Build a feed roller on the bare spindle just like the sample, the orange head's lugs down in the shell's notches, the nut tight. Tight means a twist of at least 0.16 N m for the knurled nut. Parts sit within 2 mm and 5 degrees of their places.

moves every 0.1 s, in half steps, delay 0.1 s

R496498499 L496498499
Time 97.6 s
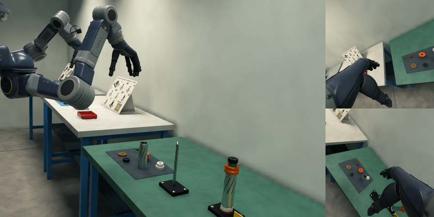C511 R462526536500600500562500578096t515488623i521606624m504606625r487607622l472604602e433540479 L402526610500600500438500422096t515512623i521394624m504394625r487393622l472396602e333513633

B501498499
B503492495
B506483490
B510474486
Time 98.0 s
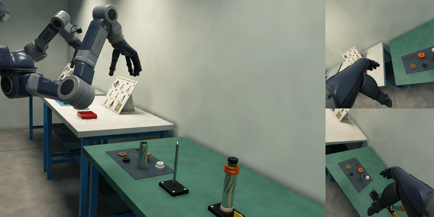C511 R464525535500600500563500578096t515488623i521606624m504606625r487607622l472604602e434540478 L404526609500600500437500422096t515512623i521394624m504394625r487393622l472396602e335513632

B513466481
B515459477
B516453474
B518448471
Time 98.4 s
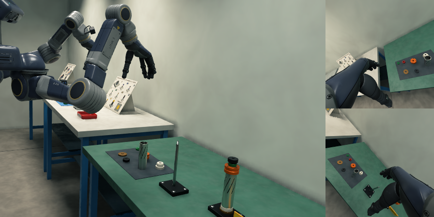C511 R480526520500600500567500574096t515488623i521606624m504606625r487607622l472604602e444540467 L425526597500600500433500426096t515512623i521394624m504394625r487393622l472396602e355513626

B519444469
B520442467
B521440466
B521439466
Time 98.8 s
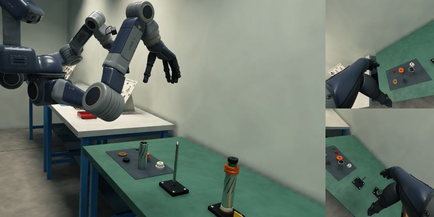C511 R502526494500600500574500567096t515488623i521606624m504606625r487607622l472604602e461540446 L455526577500600500426500433096t515512623i521394624m504394625r487393622l472396602e387513613

B521440467
B520443468
B519447470
B517451473
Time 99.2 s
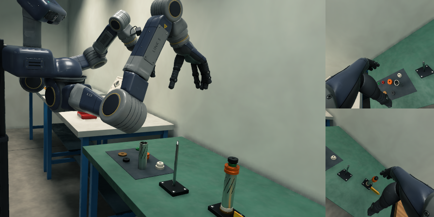C511 R523526466500600500581500559096t515488623i521606624m504606625r487607622l472604602e477540422 L484526553500600500419500441096t515512623i521394624m504394625r487393622l472396602e420513596

B515457476
B513464479
B510472483
B508479488
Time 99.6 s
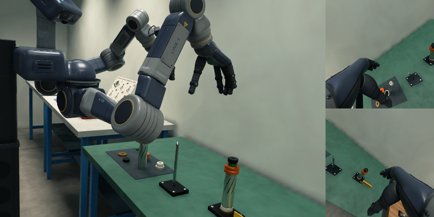C511 R536526445500600500585500553096t515488623i521606624m504606625r487607622l472604602e488540404 L503526535500600500416500447096t515512623i521394624m504394625r487393622l472396602e443513581

B505488493
hold
hold
hold
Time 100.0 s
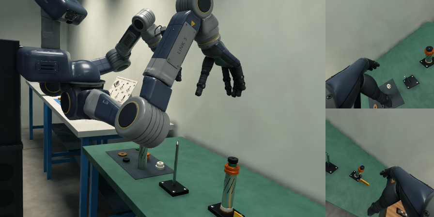C511 R538526440500600500585500552096t515488623i521606624m504606625r487607622l472604602e491540397 L507526530500600500415500448096t515512623i521394624m504394625r487393622l472396602e451513576

hold
hold
hold
L498500500
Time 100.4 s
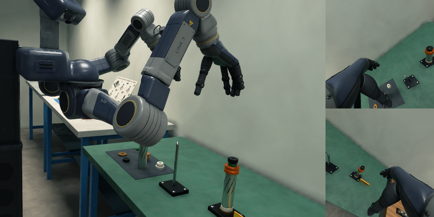C511 R538526441500600500585500552096t515488623i521606624m504606625r487607622l472604602e490540398 L507526530500600500415500448096t515512623i521394624m504394625r487393622l472396602e451513576

hold
hold
hold
E504500
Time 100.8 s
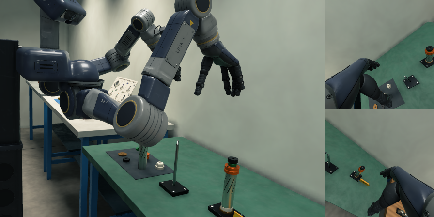C511 R538526441500600500585500552096t515488623i521606624m504606625r487607622l472604602e490540398 L507526531500600500415500448096t515512623i521394624m504394625r487393622l472396602e451513576

E522503
E551506
E585511
E614514
